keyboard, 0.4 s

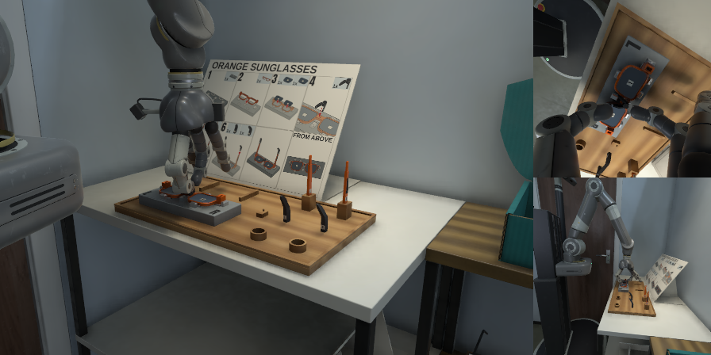R -134 250 772, 2 100 -3, 18 2 98, 26, tips 0 -26 158, 30 122 160, 0 23 160, -30 121 159. Camera 305, 0 29 96, 100 -1 0

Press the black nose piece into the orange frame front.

> r4 index 0 1 -1
